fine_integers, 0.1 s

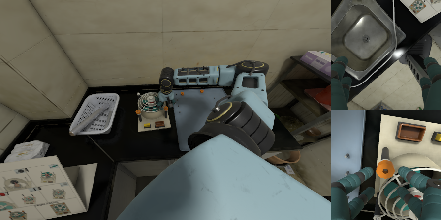R 407 -394 120, 12 -7 -99, 51 86 0, 37, tips 18 -27 131, 19 27 131, -19 26 131, -19 -26 131. L 231 392 369, 0 0 -100, 0 -100 0, 112, tips 19 66 131, 19 -66 131, -19 -66 131, -19 66 131. Base. Head -48 51. Camera 102 -56 638, 42 -46 -78, -74 -67 0
40723,-39390,11953,7963,28932,-585,3701,1843,-2665,13070,1857,2656,13109,-1857,2617,13095,-1857,-2636,13071,23097,39169,36872,31410,6,-35,11170,1856,6610,13104,1857,-6607,13105,-1857,-6607,13105,-1857,6614,13101,0,0,0,-8375,8955

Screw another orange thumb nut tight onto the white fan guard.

40946,-38544,11900,-451,29968,29,3676,1843,-2718,13069,1857,2622,13097,-1857,2642,13100,-1857,-2593,13078,23106,39163,36874,31414,7,-22,11170,1856,6610,13104,1857,-6607,13105,-1857,-6607,13105,-1857,6614,13101,8,3,1,-8369,8956
